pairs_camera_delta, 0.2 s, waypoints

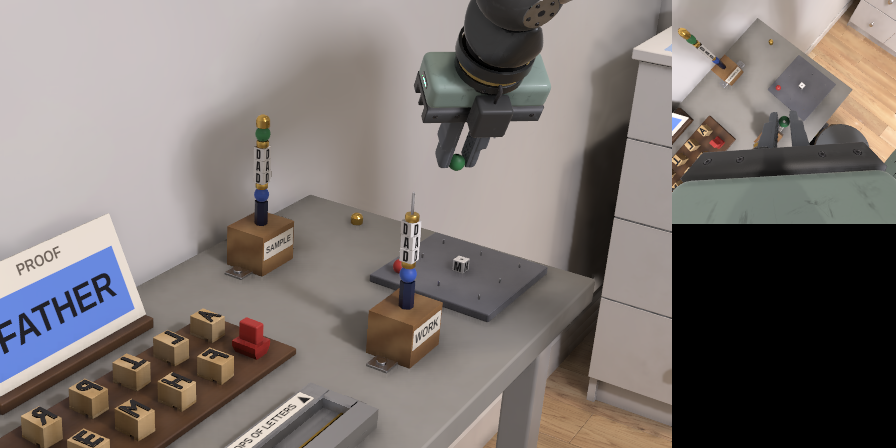R 119 -70 1096, -14 57 81, 98 -4 20, 16. Camera 572, 5 -91 -41

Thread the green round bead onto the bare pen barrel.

position x=-19 y=-1 z=-35 rotation rx=+0.0 ry=+0.1 rz=-0.1 grip=-3
